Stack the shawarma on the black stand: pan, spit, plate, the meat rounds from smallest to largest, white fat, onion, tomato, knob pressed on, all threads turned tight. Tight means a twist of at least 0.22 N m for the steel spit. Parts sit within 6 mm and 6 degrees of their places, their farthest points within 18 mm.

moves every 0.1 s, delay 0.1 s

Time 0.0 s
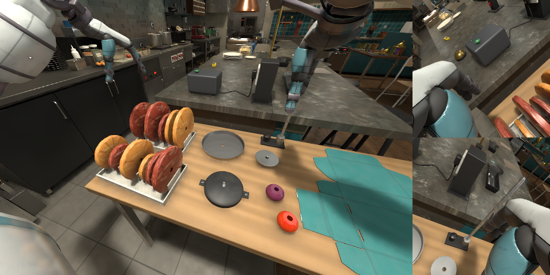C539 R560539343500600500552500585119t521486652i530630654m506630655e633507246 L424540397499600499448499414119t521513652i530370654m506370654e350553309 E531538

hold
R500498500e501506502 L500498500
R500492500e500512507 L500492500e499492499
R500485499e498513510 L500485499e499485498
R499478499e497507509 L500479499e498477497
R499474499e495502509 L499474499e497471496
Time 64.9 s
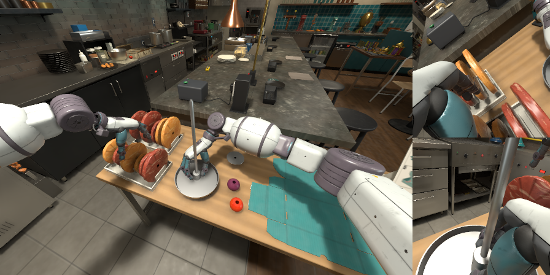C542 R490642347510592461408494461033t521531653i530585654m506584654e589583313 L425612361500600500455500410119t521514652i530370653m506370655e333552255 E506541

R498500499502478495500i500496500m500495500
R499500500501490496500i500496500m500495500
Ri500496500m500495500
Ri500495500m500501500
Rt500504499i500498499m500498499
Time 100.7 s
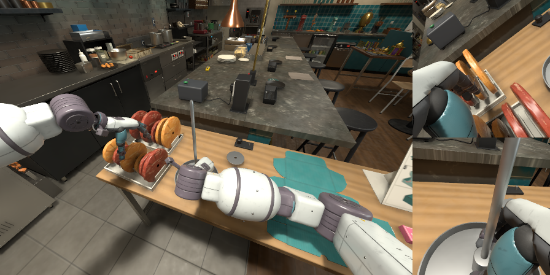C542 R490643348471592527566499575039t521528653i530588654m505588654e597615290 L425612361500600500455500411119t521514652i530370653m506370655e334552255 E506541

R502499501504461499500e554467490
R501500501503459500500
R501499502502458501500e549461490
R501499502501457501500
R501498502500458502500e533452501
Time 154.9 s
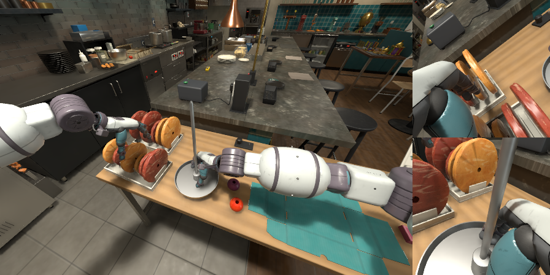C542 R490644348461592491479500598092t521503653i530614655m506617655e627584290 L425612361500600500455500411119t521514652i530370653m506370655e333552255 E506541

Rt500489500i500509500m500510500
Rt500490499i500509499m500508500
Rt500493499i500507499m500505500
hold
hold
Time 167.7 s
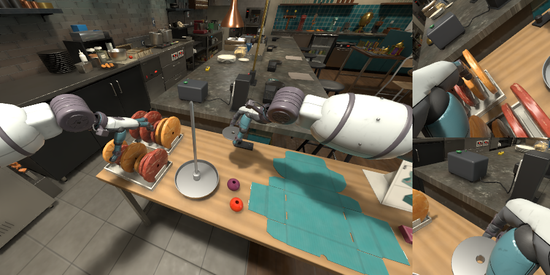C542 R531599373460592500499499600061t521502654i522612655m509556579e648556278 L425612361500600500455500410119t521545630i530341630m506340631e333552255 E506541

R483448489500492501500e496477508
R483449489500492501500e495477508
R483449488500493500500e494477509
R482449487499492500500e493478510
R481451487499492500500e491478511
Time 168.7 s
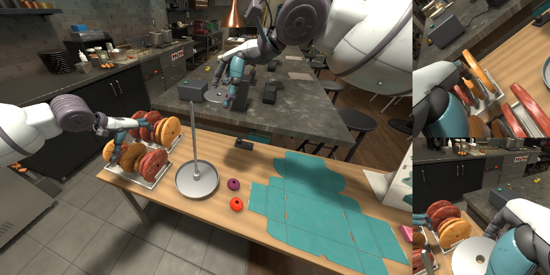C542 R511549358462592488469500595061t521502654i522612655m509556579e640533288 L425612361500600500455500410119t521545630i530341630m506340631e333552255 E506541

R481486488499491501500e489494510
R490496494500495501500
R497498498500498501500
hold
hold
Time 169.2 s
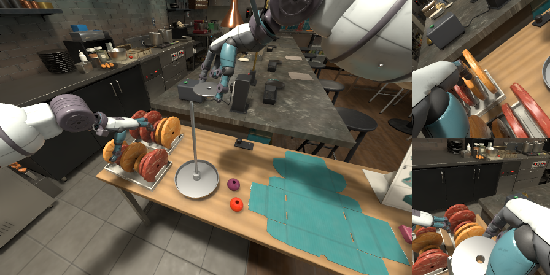C542 R504543354463591483459500591061t521502654i522612655m509556579e635529292 L425612361500600500455500411119t521545630i530341630m506340631e333552255 E506541

R491499496 L504498497499502498500t500498501i500501502m500501502
R481500492 L507498496499504497500t500494504i500505505m500505505
R475500489 L502507499500502499500t500492508i500508508m500508508
R476500489 L496517502501499501500t500489510i500510509m500510509
R479501491 L495520503501498502500t500489509i500511509m500511509
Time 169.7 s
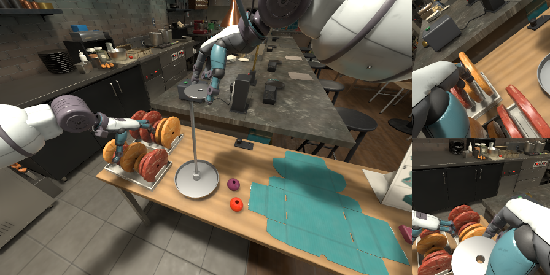C542 R497544351463591483459500591061t521502654i522612655m509556579e632529295 L426614360502600499453500412119t521538636i530347637m506346638e333552255 E506541

R484503493 L497517502501498502500t500490507i500511509m500511509
R491505496 L499510500t500493504i500511508m500511508
R497507498e501502500 Lt500496502i500511507m500511507
R500508499e502503499 Lt500497501i500511506m500511506
R501509499e501502499 Lt500497502i500511505m500511504
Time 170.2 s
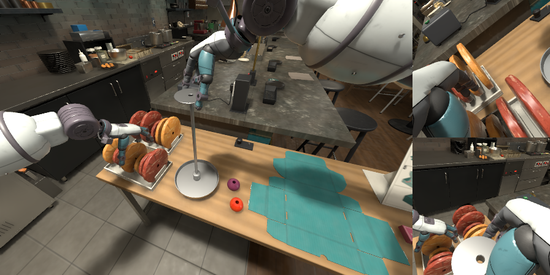C542 R491546348463591483459500591061t521502654i522612655m509556579e628529298 L425619361500600500455500411119t521525645i530364650m506364652e334554255 E506541

R500510500 Lt500495503i500506503m500505502
R500511500 Lt500492505i500504502m500504501
R500519500 Lt500491505m500503500
R501529500 L500500500t500495503m500501500
R501538500 Lt500494501i500506501m500503500
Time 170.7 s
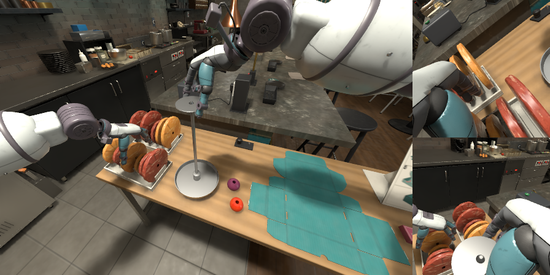C542 R491554348463591483459500591061t521502654i522612655m509556579e629531298 L425619361500600500455500411119t521515651i529373654m506373655e334553255 E506541

R501542500e504520497 Lt500498500i500501500m500501500
R500544500e504521497 Lt500496502
R500543500e503522497
R500545499e503524497
R500544500e502523497
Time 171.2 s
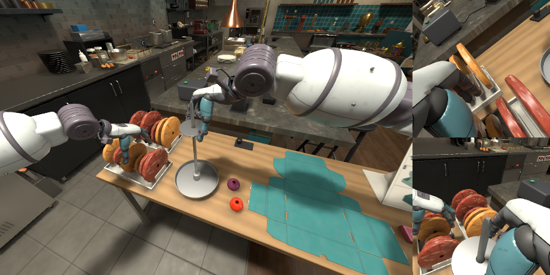C542 R491577348463591483459500591061t522502654i522612655m509556579e631543297 L425619361500600500455500411115t521510653i529374654m506375655e334554255 E506541

R500545500e501525497
R500544500e500524497
R500543500e501524496
R501544500e501525495
R501545500e500524495
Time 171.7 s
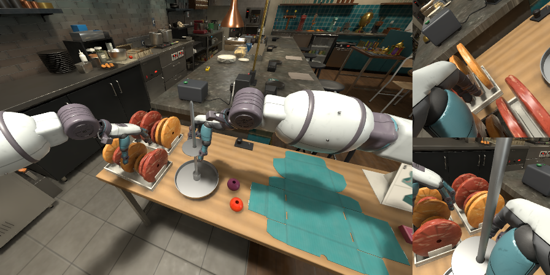C542 R491600348463591483459500591061t522502654i522612655m509556579e632556295 L425619361500600500455500411115t521510653i529374654m506375655e334553255 E506541

R500544500e499522496
R500544500e498524496
R500544500e498525495
R500542500e498523495
R500536500e498519495
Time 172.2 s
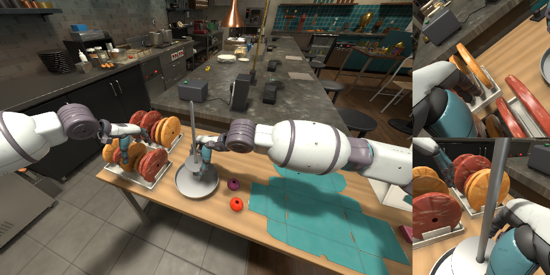C542 R491624348463591483459500591061t522502654i522612655m509556579e631568293 L425619361500600500455500411115t521510653i529374654m506375655e334553255 E506541

R501527500
R500516500t502512501i500489501
R500509500
R500508499t501509500i500492500
R500505500t500503500i501497500
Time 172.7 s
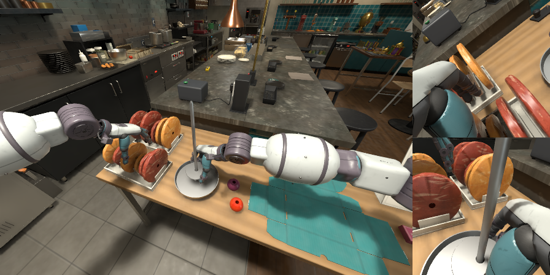C542 R491635348463591483459500591061t522502654i521612655m509556579e630576291 L425619361500600500455500411115t521510653i529374654m506375655e334553255 E506541

R500502500t499500500i501500500
Rt499499500i500501500
Ri500501500
Rt500499500i500501500
Rt500497500i500503500
Rt500493500i500507500m500499504
Rt500492500i500509500m500500507
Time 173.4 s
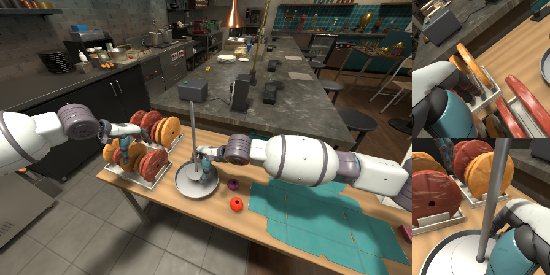C542 R491636348463591483459500591068t522498653i522616655m509556579e630577291 L425619361500600500455500411115t521510653i529374654m506375655e334554255 E506541

Ri500507500m500500507
Rm500500507
R501499501t500502500i500498500m500499508 L500502500
R507490503t500506500i500494500 L501511500
R516479505499500501500t500509500i500491500 L502522499
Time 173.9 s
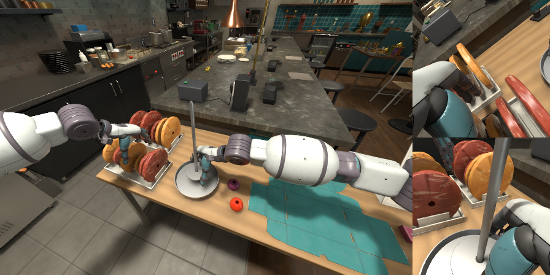C542 R492635349463591483459500591073t522494653i522621655m509555592e631576291 L425621361500600500455500411115t521510653i529374654m506375655e334554255 E506541

R525467508499500502500t500510500i500490500e519474491 L502531499
R531461510499501503500t500510500i500490500e523471487 L501534500
R533457512498502505500t500510500i500490500e525473482 L500532500
R534458512497503506500t500511500i500490500e525476479 L500528499
R534458512497504507500t500510500i500490500 L500520499
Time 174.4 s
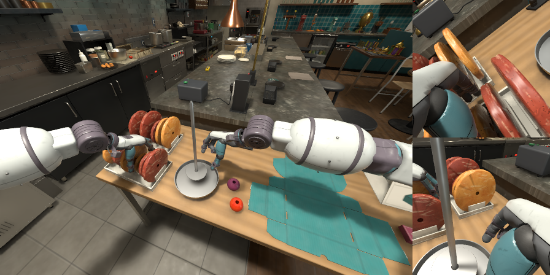C542 R505617353457589482461500592051t522508654i522606655m509555593e640565285 L425635361500600500455500411115t521510653i529374654m506375655e335558257 E506541

R533458511497503507500t500509500i500489500 L500514500t500498500i500502500m500502500
R529455510497503506500t500509500i500495500 L500507500t500494500i500506500m500505500
R524452509498502505500t500502500i500496500e513480486 L500504500t500492500i500509500m500508500
R517449506498502503500t500502500e510477491 Lt500491500i500510500m500510500
R511447504499501502500t500499500e505478496 Lt500490500i500510500m500511500
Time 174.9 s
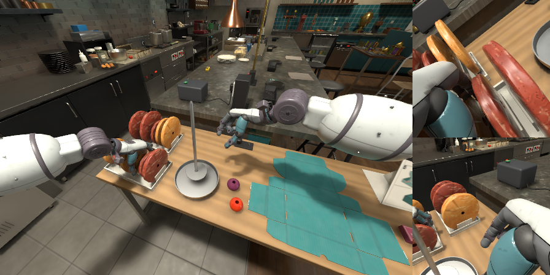C542 R521591359447583481467500594034t522520654i522594655m509555593e650552274 L425641361500600500455500411097t521501653i529384655m506383654e335560257 E506541

R505446502t500505499i500494499m500500498e502480500 Lt500493500i500510500m500511500
R502445501t500502500i500499500m499500500e499479503 Lt500496501i500501501m500499500
R500446500t500504500i500497500m500500499e498479505 Lt500490502i500501501m500500499
R499445500t499500500i500502500m500500501e496476506 Lt500484502i500504501m500502500
R499446500e495477507 Li500507500m500505500
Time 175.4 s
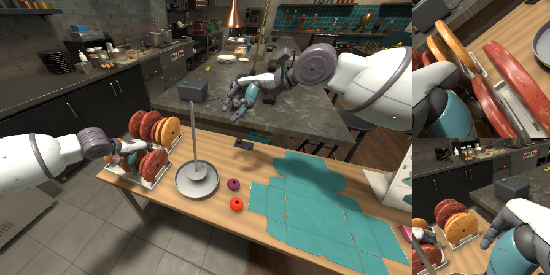C542 R522565359446582482467500594029t522523653i522591654m508554592e651543275 L425641361500600500455500411092t522498654i530387655m506384654e335560257 E506541

R500444501t500499500e494476507 Lt500488500m501506500
R500447501e494479507 Lm501508500
R500447500e494478506 Lt500489500m501509500
R500458500e494483506 Li499503500m501510500
R500470500e495486504 Lt499488500i499504500m501511500
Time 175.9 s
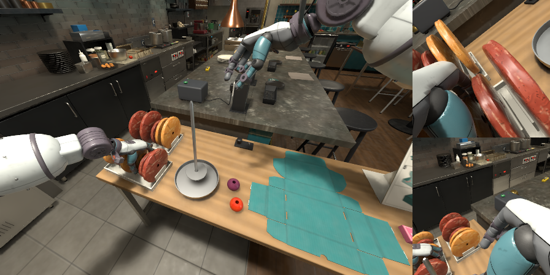C542 R522537359446582481467500594031t521523653i522593654m509554593e648532278 L425641361500600500455500411086t522495654i530392655m506383654e335560257 E506541

R500484501e497491502
R500495500e499498501
Re500503501
Le500500501
hold
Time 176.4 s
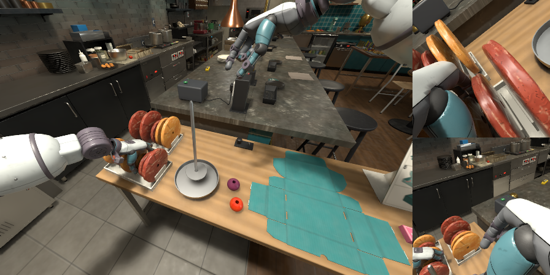C542 R522531359446582481467500594031t521523653i522593654m509554593e647528279 L425640360500600500455500411085t521495654i530393655m506384655e335560257 E506541

hold
hold
hold
L500489500
L500478500
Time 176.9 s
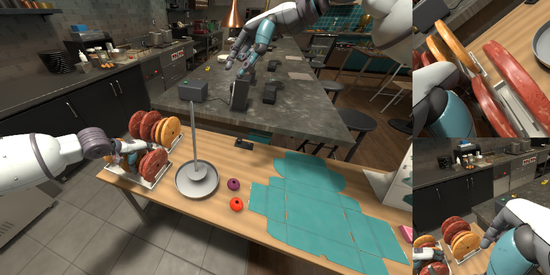C542 R522531359446582481467500594031t521523653i522593654m509554593e647528279 L425641361500600500455500411085t521495654i530393655m506384655e335560257 E506541

L500464500
L500456500499500499500
L500447503497499495500
L500444507496498491500
L500443513495496488500
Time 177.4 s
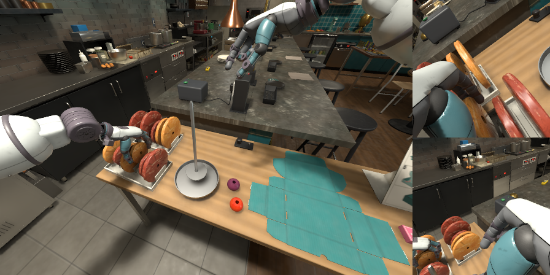C542 R522531359446582481467500594031t521523653i522593654m509554593e647528279 L425616362506600498456501410085t521495654i530394655m506384655e333553255 E506541

L502444516494495486500e502492507
L505444519493495485500e503493511
L508446519494494485500
L511447518494494485500
L514447515495494485500
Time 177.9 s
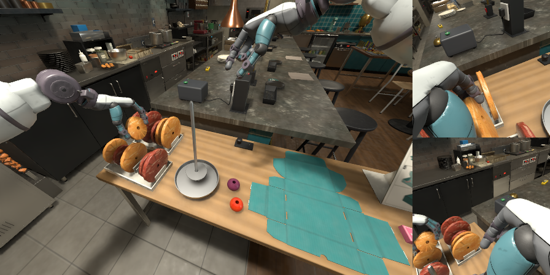C542 R522531359446582481467500594031t521523653i522593654m509554593e647528279 L429591370530595489464501407085t521495654i530394655m506384655e335551259 E506541

L516447513495494485500
L519449510495494484500
L522450507495494483500e505497512
L525451504495494482500e504495510
L528453499496495482500t501488500i498502500
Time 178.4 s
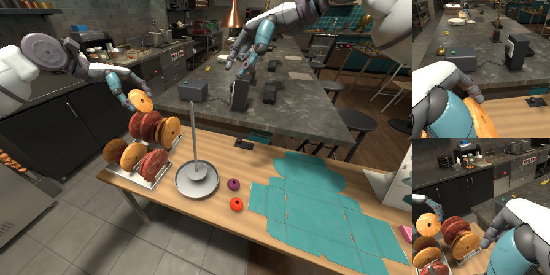C542 R522531359446582481467500594031t521523653i522593654m509554593e647528279 L440563375556581485475500403085t521495654i530394655m506384655e338550267 E506541

L531456494496497482500
L535459489496498481500
L537464485496499480500
L539471480496500480500
L540477476496501480500e500504499
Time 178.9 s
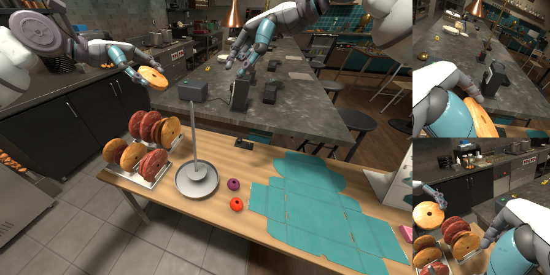C542 R522531359446582481467500594031t521523653i522593654m509554593e647528279 L461539369582554483479500402085t522494654i529393655m505384655e340551271 E506541

L540487472496503480500e500506498
L540497470496505480500e500511497
L537509469495507481500
L534517471495508482500t499488500m502510500
L528525475495507483500
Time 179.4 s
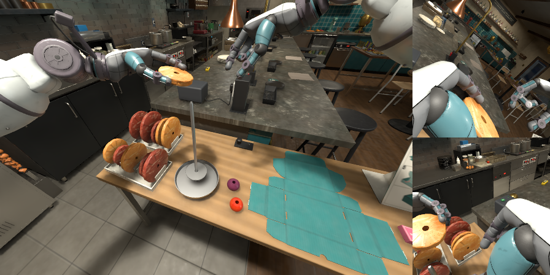C542 R522531359446582481467500594031t521523653i522593654m509554593e647528279 L479537355593526473472500404085t522494654i529393655m505384655e340555270 E506541

L521527481494506483500
L513521488495504486500
L507513494496502490500
L503505498498501495500
hold
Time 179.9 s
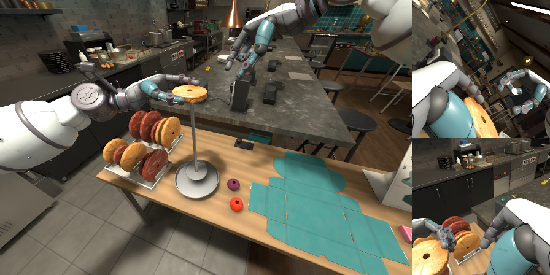C542 R522531359446582481467500594031t521523653i522593654m509554593e647528279 L488546347594501465465500406085t521494654i529393655m505384655e343572269 E506541

hold
L501503498503500499500
L501505496506500498500e503513498
L501508496506500498500e502515496
L501508498504500499500e502511497
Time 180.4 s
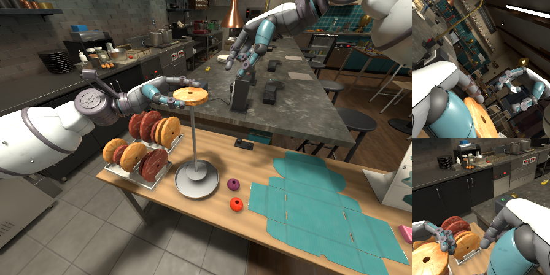C542 R522531359446582481467500594031t521523653i522593654m509554593e647528279 L488547346594500465465506407085t521494654i529393655m505384655e344576268 E506541

L501510499e502509498
L500510499501500500500e502508498
L500512500e502508497
L500512500e502507497
L500513500t497489500e501507497
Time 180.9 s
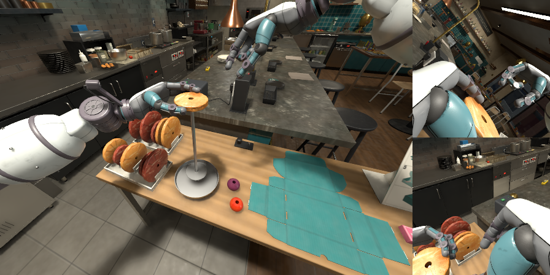C542 R522531359446582481467500594031t521523653i522593654m509554593e647528279 L488552346594501465465509407085t524494654i530393655m506384655e345581267 E506541

L501512500t497492500i499502500m501508500e501506498
L501508500t499497500i500501500m501503500e501504499
Lt500501500i500499500m500499500e501502499
L500503500
Lt499501500i499499500m500499500
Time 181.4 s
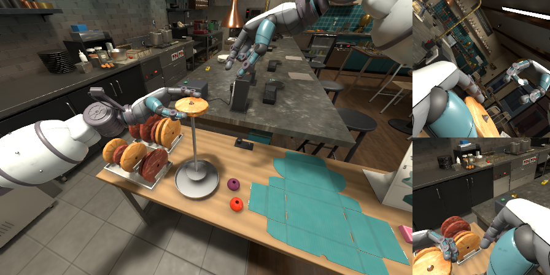C542 R522531359446582481467500594031t521523653i522593654m509554593e647528279 L488555345594501465465509407087t524496654i531393655m506383655e345583266 E506541

Li499498500
Lt499502500i499496500m500498500
Lt498508500i499489500m500493500
Lt498513500i499483499m500489500
Lt498512499i500484498m500489499
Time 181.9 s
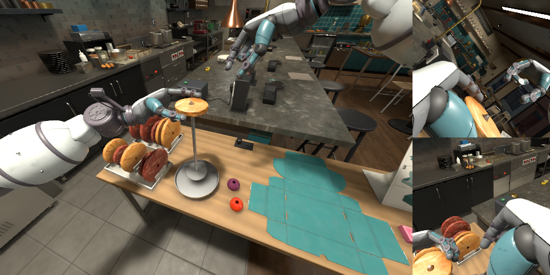C542 R522531359446582481467500594031t521523653i522593654m509554593e647528279 L488556345594501465465509407101t523502654i530384655m506377655e345583266 E506541

Li500490498m500494499
R498501499t500502500 L499500500i500497500m500499500
R487504496t500505500i500496500 L491500503
R473507491 L481500507500500501500t500502499i501500500m501500500
R459511487 L473500510502500506500m500501500
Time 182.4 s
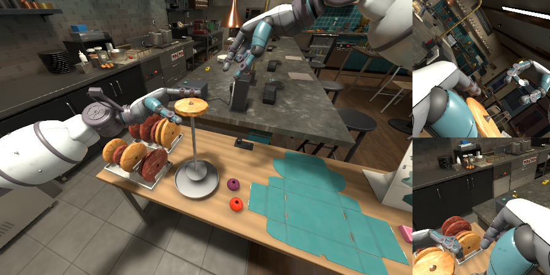C542 R518532358446582481467500594027t522526653i522591654m509554593e646528280 L486556346594501465465509407119t521512653i529373654m506370654e345584265 E506541

R451513484t500503500i500498500m500500499 L469501511504500511500i500497499
R448516482t500501500i500500501m500499500e478494523 L467504511506500515500
R451518482t500501500i500499500m500499500e478494522 L467510511507500517500
R465523487t500499500i500499500m500500501e485503516 L464514511507500519500
R481529493e494510508 L460518512507500519500
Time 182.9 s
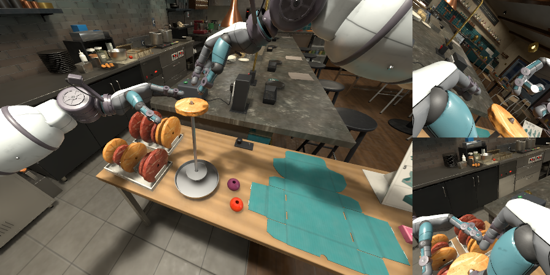C542 R493541349446582481467500594022t522528653i522589655m509554593e636526292 L468561352590529466462508408119t522513652i530371654m506370654e338570260 E506541

R493529498m500501500 L458520513507500519500
R499526500 L457523513507501519500
R501531500 L456526513507501519500
R501539500e504520498 L455527513507500518500
R501547500t498500500e503522498 L455528513507500517500
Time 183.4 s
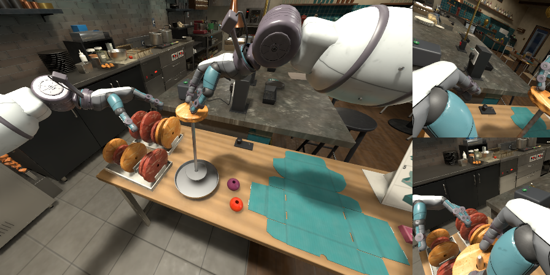C541 R491557349446582482467499594023t523528653i522589655m509554593e636534292 L444574360575560471459507409119t522513652i530371654m506370654e335561255 E506541

R501550501t497500500e503523498 L456529513506500517500
R501551501e502524498 L457529513506500518500
R501552500t496500500e501525498 L457530513506500518500
R500550500i499499500e501525498 L458529513507500518500
R501551500e500526498 L459532512507500518500
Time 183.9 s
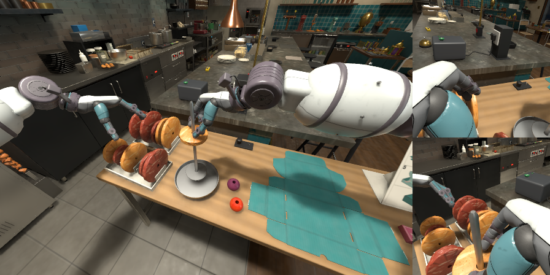C542 R491579349446582481467500594023t522528653i522589655m509554593e637544291 L423589366556580479457505410119t522513652i530371654m506370654e333558252 E506541

R501551501e500527497 L461532511507500519500
R501551501t497500500e499527497 L463531511507500519500
R501552501e499527497 L467530509507500519500
R501552500e498528497 L472530508507500519500
R501551500e498528496 L479528506507500519500
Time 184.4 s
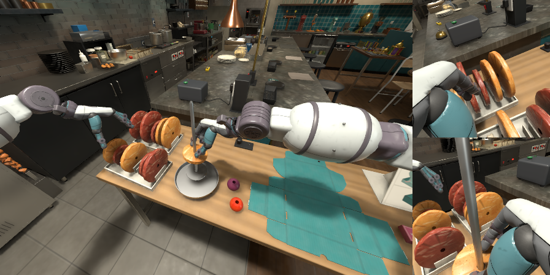C541 R491603349446582481467500594023t521528653i522588655m509554593e637557290 L402606372526596490456502410119t522513652i530371654m506370654e332556250 E506541

R500550500t497500499e497527496 L486526505507500518500
R501544501e497523496 L492520502506500515500
R501536501t497498500i499500500e497519497 L497514501504500511500
R501527500t498497500i499502500e497514498 L500507500503500506500
R500520500t498497500
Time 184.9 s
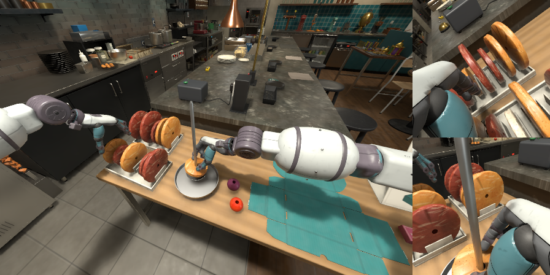C541 R491624349446582481467500594024t520527653i522588655m509554593e635568288 L395617374501600499456500410119t522513652i530371654m506370654e332556249 E506541

R500511501t499497500i499503500
Rt499497500
Ri499503500
Rt499497500
hold
Rt499497501i499502500
hold
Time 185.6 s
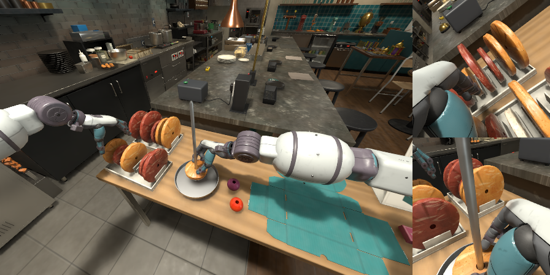C542 R491627349446582481467500594027t521525653i522591655m509555593e635571288 L395617374500600500456501410119t522513652i530371654m506370654e332556249 E506541

hold
hold
hold
hold
hold
Ri499500500
hold
hold
Ri500499500
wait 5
Rt498498500
hold
hold
hold
hold
Rt498499500i499499500
hold
hold
Ri500498500
hold
hold
Rt498499499
hold
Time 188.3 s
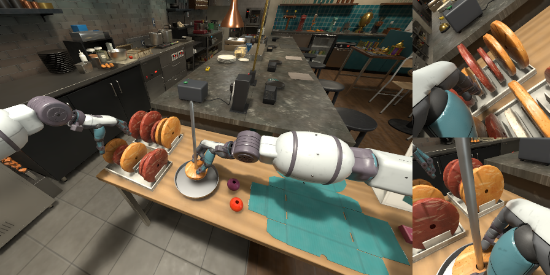C542 R491627349446582481467500594027t521525653i522590655m509555593e635571288 L395617374500600500456501410119t522513652i530371654m506370654e332556249 E506541

Ri499500499
Rt498499500
hold
Ri500501501
Rt498499501
Rt499500501
Rt500506500i501494499m500500498
Rt500509499i501491498m500499496
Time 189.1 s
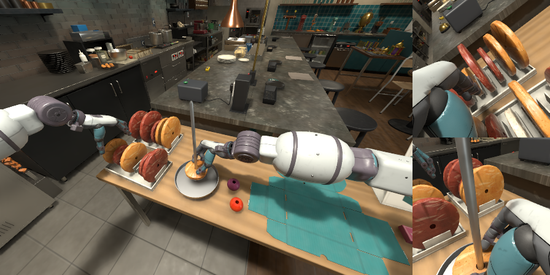C542 R491627349446582481467500594027t522525653i522590655m509555593e635571288 L395617374500600500456501410119t522513652i530371654m506370654e332556249 E506541

Rt500506499i500495499
Rt499496500i499506500m500500502
Rt498493501i499507501
Rt498492501i499505501
Rt498493501
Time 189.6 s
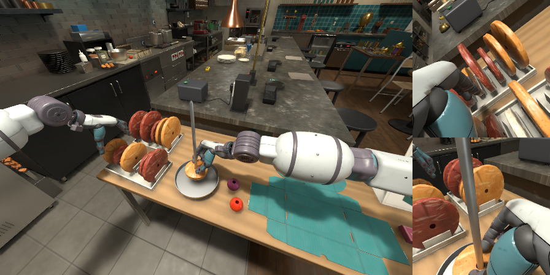C542 R491627349446582481467500594022t523529653i522589654m509554592e635571288 L395617374500600500456501410119t522513652i530371654m506370654e332556249 E506541

Rt497494500i499501500
R503499501t497494500i499502500 L500504500
R510489503t497493500i499504500 L501514500
R519476507i500503500 L502525500
R526464510t500501500i500501500 L502533500
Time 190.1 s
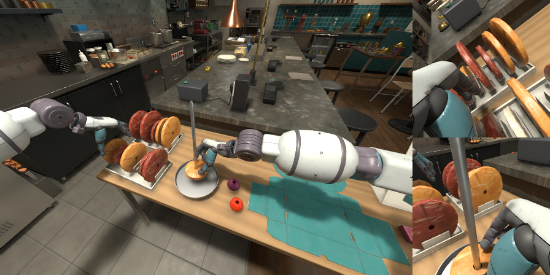C542 R495623350446582481467500594035t520519653i521593655m509554593e638568286 L396622373500600500456500410119t522513652i530371654m506370654e332557249 E506541

R531458511t501503500e520466487 L500536500
R533456512t502504500e521464485 L499534500500500501500
R534456512t501502500 L499528500
R534457511 L501521500
R532455511 L500513500t500492502i500503501m500503500
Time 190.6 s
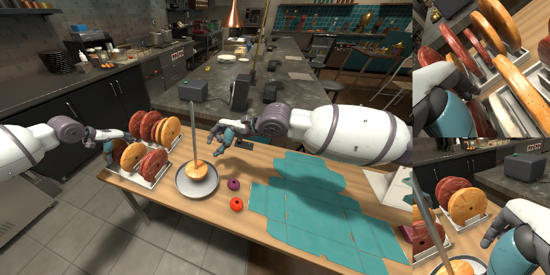C542 R510603355446582482467500594031t521522653i522593655m509554593e646554280 L396637374500600500456500410119t522513652i530371654m506370654e333562251 E506541

R527452510e510477488 L500507500t500488502i500506501m500506500
R520449507e508476491 Lt500486501i500509500m500509500
R513446505e503477496 Li500509499m500510500
R507445503e501479499 L499501500t500503500i500494498m500510500
R503444502e499476501 Lt500496501i500495500m500502500
